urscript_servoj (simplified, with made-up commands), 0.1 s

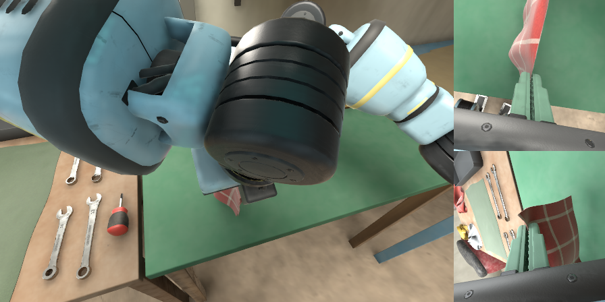R joints 110 26 -63 87 98 -69 49, 593 -5 926, 7 72 -69, 13 -69 -71, 2. L joints 139 5 -86 117 84 -98 122, 402 -38 928, 40 3 -91, 18 -98 5, 2. Torso joints 297. Base. Head -5 49. Camera 225 -6 1194, 65 -5 -76, -8 -100 0
right: servoj([1.9261, 0.4610, -1.0923, 1.5108, 1.7173, -1.2062, 0.8502])
right: rq_move(250)
left: servoj([2.4343, 0.0950, -1.5056, 2.0372, 1.4733, -1.7045, 2.1233])
left: rq_move(251)
set_torso([0.297])
set_base([0.000, 0.000, 0.0000])
set_head([-0.0810, 0.8598])

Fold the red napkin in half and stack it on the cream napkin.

right: servoj([1.9266, 0.4603, -1.0923, 1.5086, 1.7160, -1.2056, 0.8490])
right: rq_move(245)
left: servoj([2.4341, 0.0950, -1.5049, 2.0378, 1.4746, -1.7043, 2.1241])
left: rq_move(255)
set_head([-0.0794, 0.8586])
